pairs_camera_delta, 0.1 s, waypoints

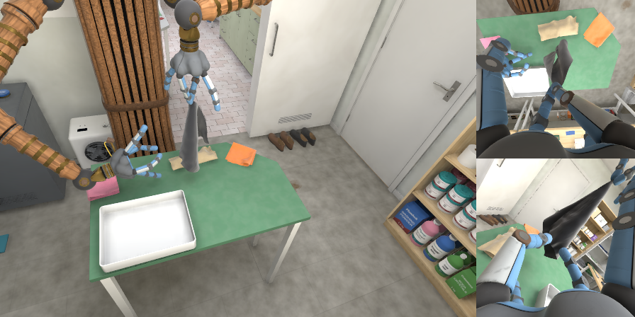R -345 -25 1128, 85 -38 37, 53 64 -56, 28, tips 0 -24 179, 144 0 160, 0 24 179, -146 0 158. L -174 -231 1001, -9 71 70, 49 -58 65, 0, tips 0 -1 179, 116 0 177, -5 -13 184, -115 0 177. Base. Camera 1860, 9 -70 -70

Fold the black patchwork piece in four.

R: position x=+1 y=+0 z=+0 rotation rx=+0.0 ry=+0.2 rz=-0.1 grip=+1 thumb thumb_x=+0 thumb_y=-1 thumb_z=+0 index index_x=+3 index_y=+0 index_z=-3 middle middle_x=+0 middle_y=+0 middle_z=+0 ring ring_x=+0 ring_y=+0 ring_z=+0 | L: position x=+0 y=+0 z=+0 thumb thumb_x=+0 thumb_y=-16 thumb_z=-10 index index_x=+0 index_y=+0 index_z=+0 middle middle_x=+5 middle_y=+34 middle_z=-21 ring ring_x=+0 ring_y=+0 ring_z=+0 | base forward=+0 left=+0 turn_left=+0.0
